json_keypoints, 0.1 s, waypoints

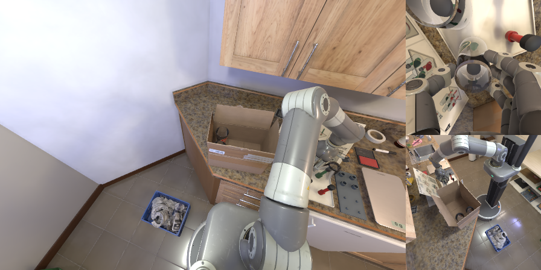R 577 -306 1048, 0 0 -100, -86 51 0, 59, tips 0 -42 176, 30 26 178, 0 40 178, -30 26 178. Base. Camera 11 177 1848, 57 17 -81, 29 -96 0
{"arm": {"points": [576.9, -305.5, 1167.7, 610.6, -325.9, 1047.8, 543.1, -285.7, 1047.7], "thumb": [0.0, -41.9, 175.7], "index": [30.3, 26.4, 178.0], "middle": [0.0, 40.0, 178.3], "ring": [-30.3, 26.1, 178.2]}, "base": [0.0, 0.0, 0.000]}

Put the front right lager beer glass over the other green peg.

{"arm": {"points": [576.3, -305.0, 1166.9, 613.0, -327.2, 1047.1, 540.1, -283.7, 1046.8], "thumb": [0.0, -46.0, 175.7], "index": [30.3, 29.8, 178.0], "middle": [0.0, 43.5, 178.1], "ring": [-30.3, 29.5, 178.2]}, "base": [0.0, 0.1, -0.001]}
